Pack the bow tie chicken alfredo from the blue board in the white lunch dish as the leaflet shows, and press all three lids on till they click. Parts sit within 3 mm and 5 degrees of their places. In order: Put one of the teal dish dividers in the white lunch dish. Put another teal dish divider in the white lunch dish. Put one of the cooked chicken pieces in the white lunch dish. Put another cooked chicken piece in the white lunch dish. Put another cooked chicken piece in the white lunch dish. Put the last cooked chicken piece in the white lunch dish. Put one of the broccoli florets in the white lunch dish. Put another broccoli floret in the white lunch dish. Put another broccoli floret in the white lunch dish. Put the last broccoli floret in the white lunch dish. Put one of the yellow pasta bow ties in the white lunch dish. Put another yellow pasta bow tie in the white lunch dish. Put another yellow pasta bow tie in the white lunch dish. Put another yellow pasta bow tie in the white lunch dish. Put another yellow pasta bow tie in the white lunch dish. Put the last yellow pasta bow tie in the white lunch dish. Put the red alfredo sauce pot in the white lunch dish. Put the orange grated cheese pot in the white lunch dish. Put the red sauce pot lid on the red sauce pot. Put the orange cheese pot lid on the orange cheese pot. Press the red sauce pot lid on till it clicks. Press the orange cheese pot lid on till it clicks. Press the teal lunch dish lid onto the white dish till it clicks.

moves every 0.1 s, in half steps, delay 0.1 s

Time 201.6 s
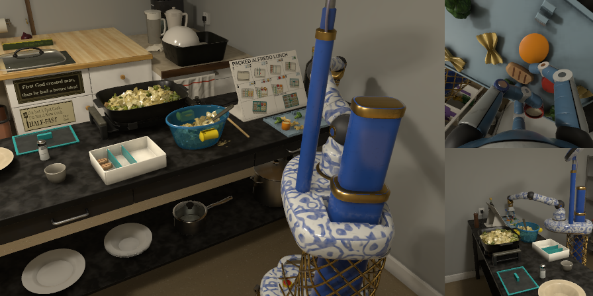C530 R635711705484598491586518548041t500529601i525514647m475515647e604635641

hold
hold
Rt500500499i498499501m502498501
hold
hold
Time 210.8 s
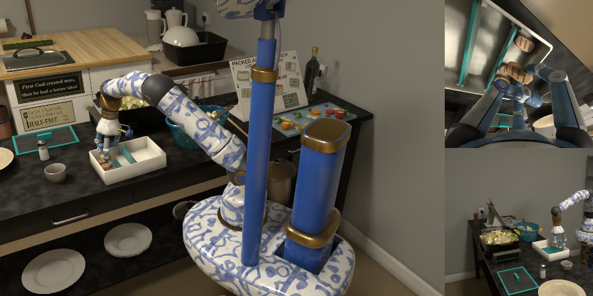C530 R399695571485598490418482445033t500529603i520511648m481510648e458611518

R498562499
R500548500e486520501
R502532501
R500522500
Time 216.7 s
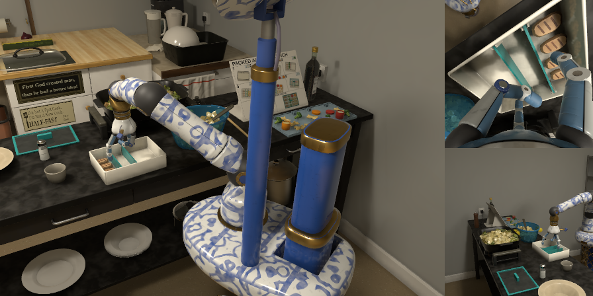C530 R414698581501600502410500544104t500528603i560534649m428541643e454614512

Rt500500497i507504499m491505496
Rt500500496i506504499m493504497
Ri506504499m494504497
Ri505503499m494504497
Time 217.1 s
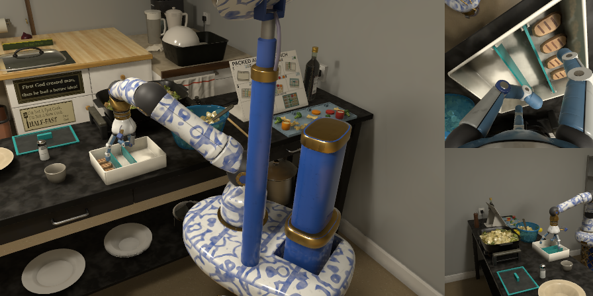C530 R414698581501600502410500544119t500528599i568539647m418547638e454614512

Rm495503497
Rt500500501m495503497
Rm495503497
Rt500500502
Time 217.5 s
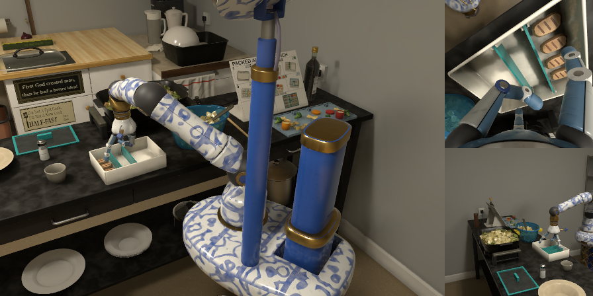C530 R414698581501600502410500544127t500528600i571541647m410552634e454614512

R500502500
R500522503t500500502
R500546503499502502500
R500548503
R502536501
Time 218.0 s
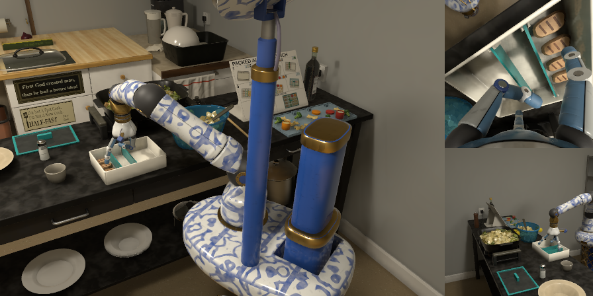C530 R414704581501600501411500545128t500528602i571541647m409552633e452617513

R500524500
R500518500
hold
Rt500500502
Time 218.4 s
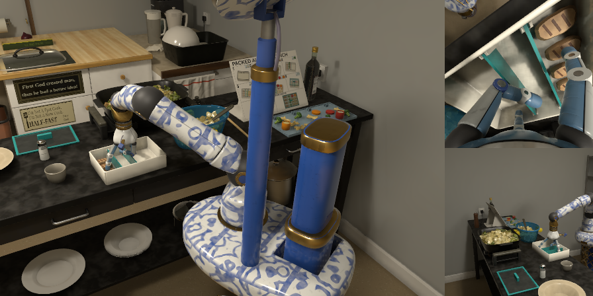C530 R414709581500600501411500545128t500528602i572541646m409552633e451618514

Rt500500503i499499500
Rt500501504i498499500
Rt500501503
Rt500500502i498499501
hold
Rt500500501i498499502
hold
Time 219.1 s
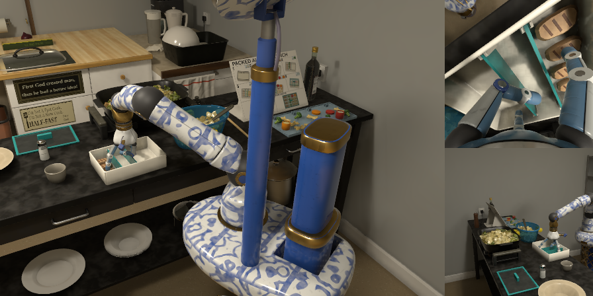C530 R414709581500600501411500545128t500529607i571541647m409552633e452618514

R502502501
R503502503i499499501
hold
R504500501i498498500
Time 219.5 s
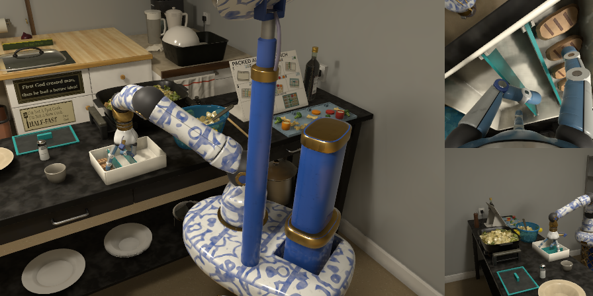C530 R415709581500600501411500545129t500529608i572541647m409552633e452618514

R504500501
Ri499499499
Ri498499499
R500498500i499500500
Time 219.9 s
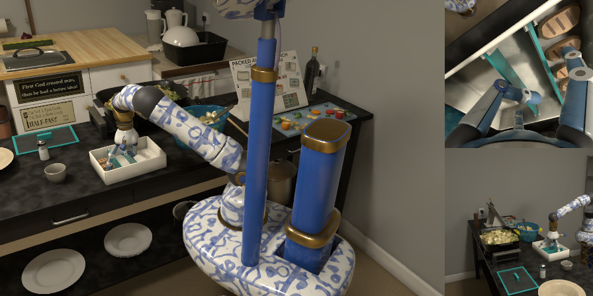C530 R415709582500600501411500545128t500529608i571540646m409552633e452618514

R500474500
R500448500i499501502e509484492
R502442501i500501501e509484492
R500456500
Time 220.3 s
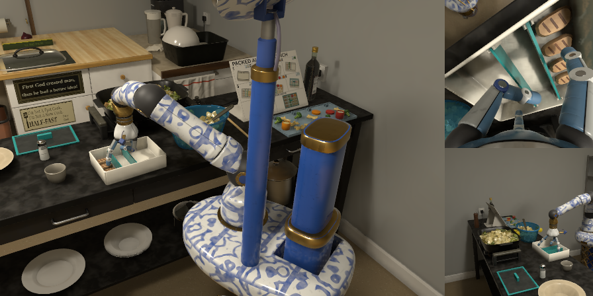C530 R415701582500600501411500545128t500529608i570541647m409552633e453615513

R500474500i501500500
R500490500
hold
hold
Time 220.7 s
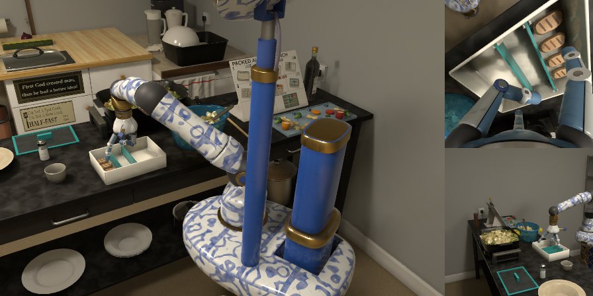C530 R415698582500600501411500545128t500529608i571542647m409552633e454614512

hold
R502526501
R503550500
R502550501
R500536500
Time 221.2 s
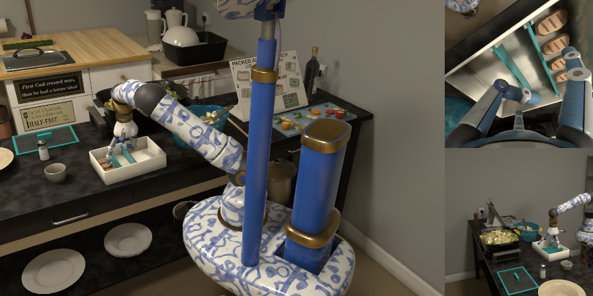C530 R416706582501600501411500545128t500529608i571541647m409552633e453617513

R500524500
R500516500
R500508500
Ri499499500
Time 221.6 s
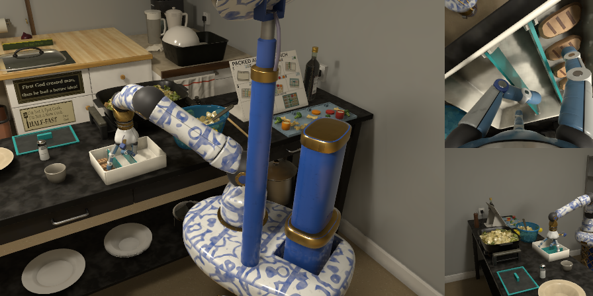C530 R416709582500600501411500545129t500529608i572542647m409552633e452618514

hold
Ri498498500
Ri497498500
hold
Ri497498501
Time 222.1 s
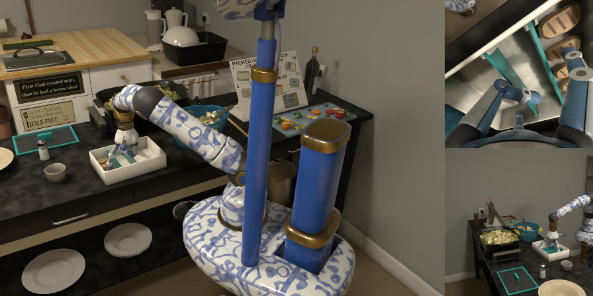C530 R415709582500600501411500545127t500529608i570540646m409552633e452618514

Ri498498502
Ri496497504
Ri493496505
R498500499i495497504
R498502499i497498502
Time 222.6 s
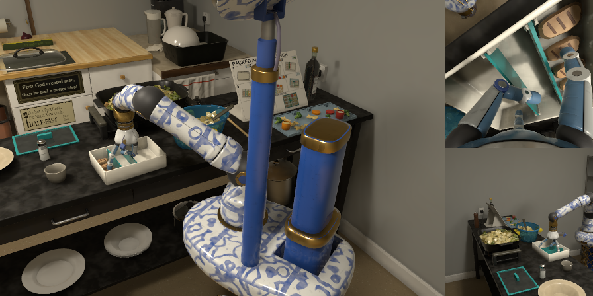C530 R415709582500600501411499545127t500529608i569540648m409552633e452618514

Ri499500500
Rt500500499i506504496
R500498500t500500498i507504495
R500474500t500499495i507504495
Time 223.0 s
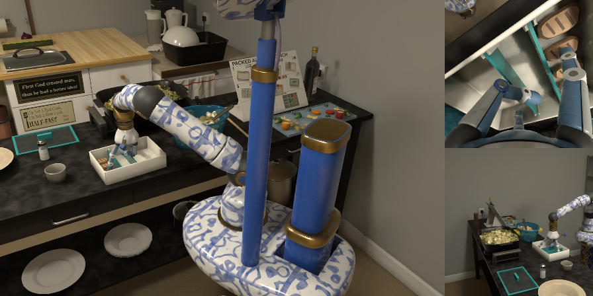C530 R415709582500600501411499545128t500529607i571541647m409552633e452618514

R500448500i504503496e506484490
R501442498i498499500
R500456500i496498502
R500476500i496498503
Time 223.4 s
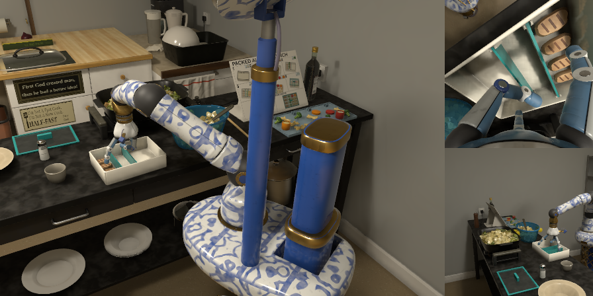C530 R415700581500600501411500545130t500528603i574543644m409552633e454614512

hold
R500500500i499499501
hold
Rt500500501
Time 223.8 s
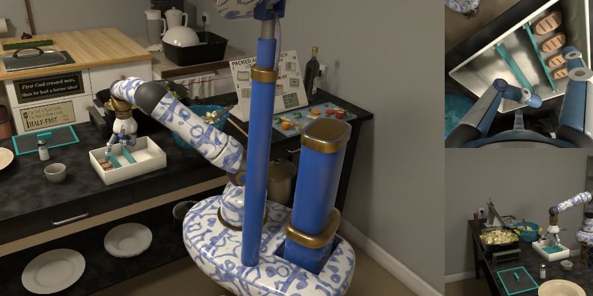C530 R415698582500600501411500545128t500528603i572542646m409552633e454614512

Rt500500503
Rt500501504
hold
R503494503500502500500t500500502
R511472515500514500500t500500501
R522444526500528500500
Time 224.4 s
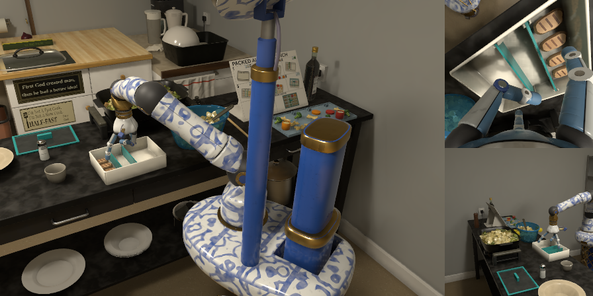C530 R416696583500600501413500549128t500529607i571541646m409552634e455613513

R529426537500542500500
R532420540497550500500
R532418543497554500500e514496530
R531420541500550500500
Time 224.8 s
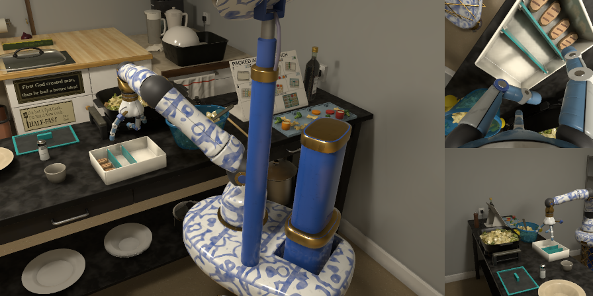C530 R423679591500600500434500575128t500529608i571541646m409552633e458611518

R526436532500538500500
R519456521500524500500
R508478512
R502492504
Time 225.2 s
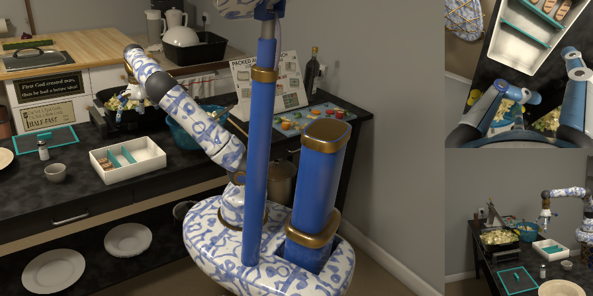C530 R427669596500600500450500587128t500529608i571541646m409552634e460610522

hold
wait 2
Ri495497501m511494508
Ri481489506m516491511
Ri480489506m518490511
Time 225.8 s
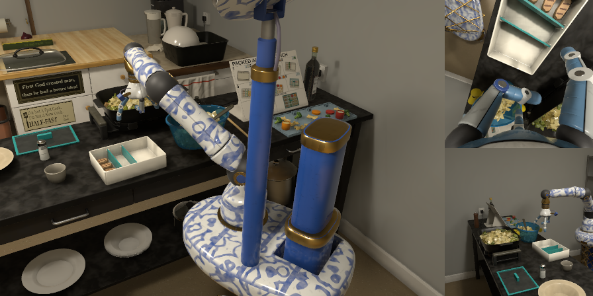C530 R427669596500600500450500587117t500529608i565538648m417548640e461610522

Ri480489504m519489509
Rt500500497i483490502m519489508
Rt500499495i487492500m519489506
Rt500499497i490494499m520488504
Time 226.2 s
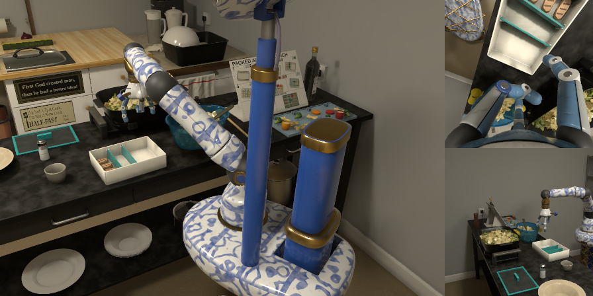C530 R427669596500600500450500587079t500529604i541524652m443533651e461610522

Rt500499497i493496498m519489503
Rt500499497i493496498m516491501
Rt500499496i494496497m512493499
Ri494496497m508495498
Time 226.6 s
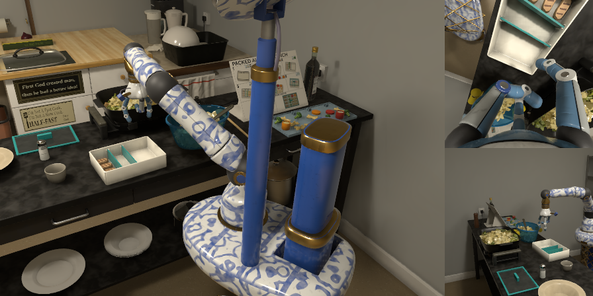C530 R427669596500600500450500587059t500528601i534519650m460523652e461610522

Ri494497497m506496498
Ri496498498m506496497
Rm506497497 B499495494
Rm506497497 B499487482
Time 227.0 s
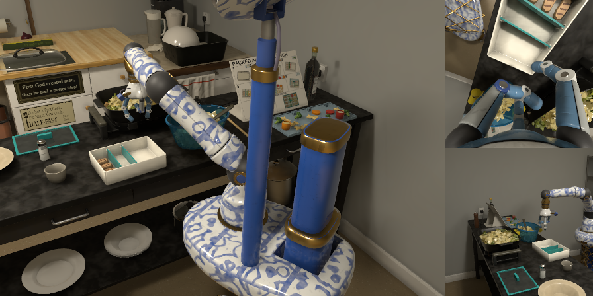C530 R427669597500600500450500587048t500527599i528516647m469518649e461610523

Rt500501501m504498498 B497477469
B496468457
Rt500501502 B494460446
Rt500500502 B493454438
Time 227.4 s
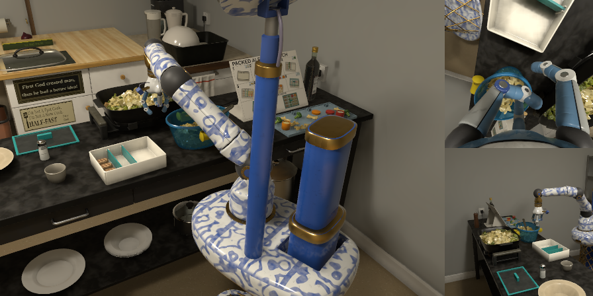C530 R450669618500600500461500592046t500528601i528516647m472516647e475610540

Rt500500502 B492448430
B492445426
B491444424
B491445425
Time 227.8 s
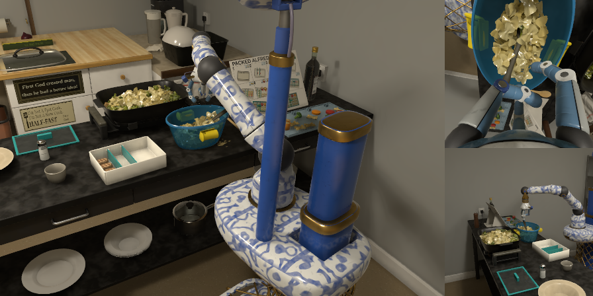C530 R496669649500600500481500598046t500528602i528516647m472516647e504610567

B492446428
B493450434
B494456441
B495463450
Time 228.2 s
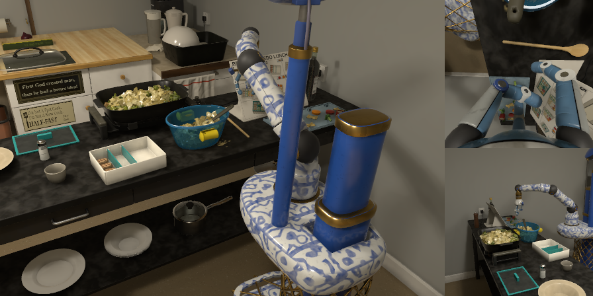C530 R544669667500600500501500600046t500528603i528516647m472516647e536610586

B496472462
B497481475
B499490487
hold
